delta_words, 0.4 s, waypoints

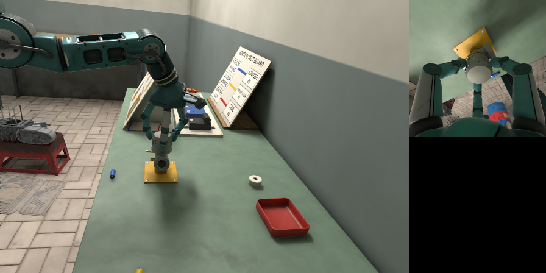R -82 324 697, -8 100 -5, -79 -10 -61, 53, tips 0 -33 152, 31 18 152, -30 17 152. Base. Camera 1234, 4 41 91, 99 -10 0

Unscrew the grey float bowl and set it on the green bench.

R down 2 tipaway 0 close 18t500512497i486492496m513492496 B500500500
